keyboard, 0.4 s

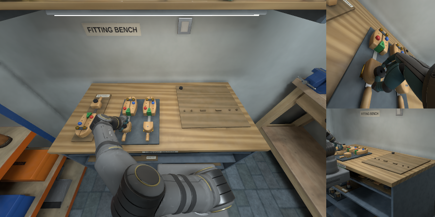R -223 568 347, 0 100 -1, 34 1 94, 14, tips 13 21 90, 14 57 92, 5 38 53. Base. Head 0 49. Camera 624, 0 76 65, 100 0 0

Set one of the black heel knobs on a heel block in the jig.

> s1 e31 x14
